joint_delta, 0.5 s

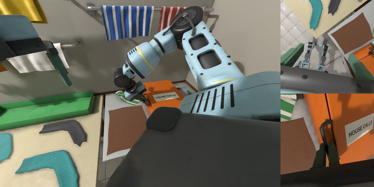R joints -20 134 26 113 105 -86 87, 387 -414 904, -36 -43 -83, -54 -63 56, 8. L joints 151 0 -85 74 -59 103 -101, 428 -61 1178, 0 0 -100, 0 -100 0, 110. Torso joints 387. Base. Head -54 40. Camera 171 -69 1299, 45 -62 -64, -81 -58 0

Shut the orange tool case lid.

R474490522492486486503498 L501499500496500502498500 T499 B500500500
